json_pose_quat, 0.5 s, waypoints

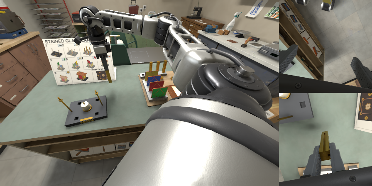R 500 -310 195, 0 0 -100, 83 -56 0, 18. L 237 149 300, 0 0 -100, 0 100 0, 110. Base. Head -53 47. Camera 88 -64 461, 41 -55 -73, -80 -60 0
{"right": {"position": [0.500, -0.310, 0.195], "rotation": [0.001, 0.884, 0.467, -0.003], "gripper": 0.018}, "left": {"position": [0.237, 0.149, 0.300], "rotation": [0.001, -0.001, 1.000, -0.001], "gripper": 0.110}, "base": [0.000, 0.000, 0.000], "head": [-0.924, 0.815]}

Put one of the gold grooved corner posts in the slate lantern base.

{"right": {"position": [0.505, -0.211, 0.209], "rotation": [0.000, 0.988, 0.157, -0.002], "gripper": 0.000}, "head": [-0.922, 0.814]}
